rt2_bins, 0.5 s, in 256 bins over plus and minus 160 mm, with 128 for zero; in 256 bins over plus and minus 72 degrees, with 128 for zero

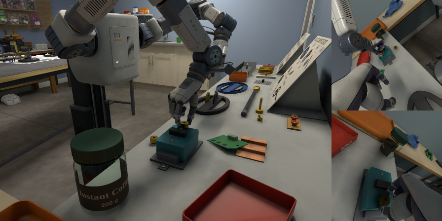R 470 -156 79, -1 0 -100, -40 -92 0, 11, tips 15 29 125, 15 67 126, 7 44 74, -10 41 66, -22 39 59. L 463 125 179, 0 0 -100, 0 100 0, 20, tips 15 -22 124, 15 -71 126, 6 -44 74, -10 -40 66, -22 -39 60. Camera 708 -724 354, -44 82 -35, 88 47 -1

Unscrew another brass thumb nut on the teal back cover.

0 128 127 128 128 128 153 255 129 138 126 130 118 125 128 128 124 128 128 124 129 128 125 128 128 128 128 128 128 202 128 128 128 128 128 128 128 128 128 128 128 128 128 128 128
